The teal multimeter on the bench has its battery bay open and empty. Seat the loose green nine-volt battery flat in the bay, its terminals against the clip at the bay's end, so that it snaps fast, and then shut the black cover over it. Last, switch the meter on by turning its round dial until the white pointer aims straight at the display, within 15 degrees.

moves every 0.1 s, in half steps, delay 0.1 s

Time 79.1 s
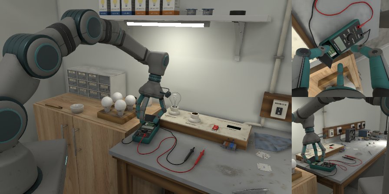C519 R501605495480596479404477485076t500452679i542524679m458524678e450501433

R511476509
R506486506
R502496504
hold
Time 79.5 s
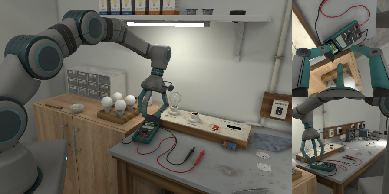C519 R503599497480596479404477485076t500452679i542524679m458524678e451502433

hold
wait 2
R508520486500496504500
R516542477500494507500
R518546478
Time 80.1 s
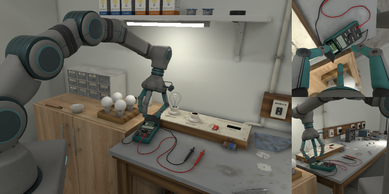C519 R504600497479595478405475483076t500452679i542524679m458524678e452503434

R517534487
R511524493500500500500
R504518498
R503512499
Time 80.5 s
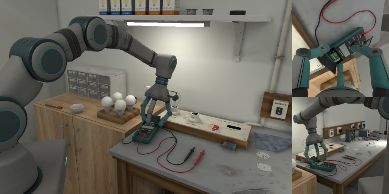C519 R507609493477595478405473482076t500452679i542524679m458524678e455507434

R504508498
R505504499
R504502498
R504500493
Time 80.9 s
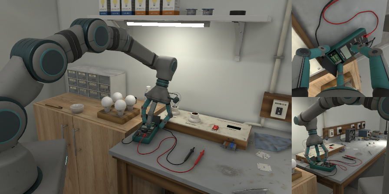C519 R508611493477595478405473482076t500452679i542524679m458524678e455508434

R505500491
R506502494
R505500496
R503500495m501499500
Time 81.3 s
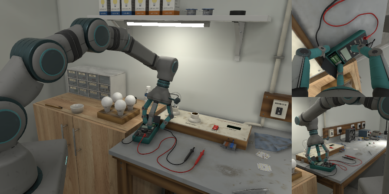C519 R509611492477595478405473482077t500452679i542524679m457525678e456508434

R502500497
R501500498
Rm503498500
hold
hold
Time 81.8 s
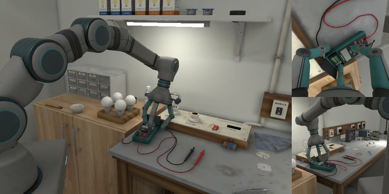C519 R509611491477595478405473482078t500452679i542524679m457525679e456508434

R496492500500504496500m504497500
R490482501500508493500
R486472508
R483474516499502497500m500499500
